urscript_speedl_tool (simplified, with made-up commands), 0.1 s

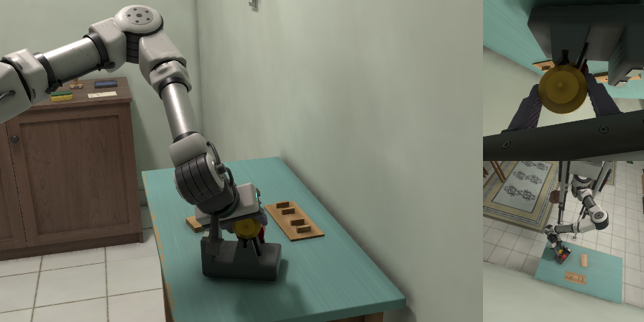R -5 496 1001, 32 68 66, -94 30 15, 56. Camera 608, -1 35 94, 100 3 0

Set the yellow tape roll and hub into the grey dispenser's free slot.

speedl(in_tool([0.033, 0.015, 0.038, 0.00, 0.00, 0.00]), a=5)
rq_move(148)
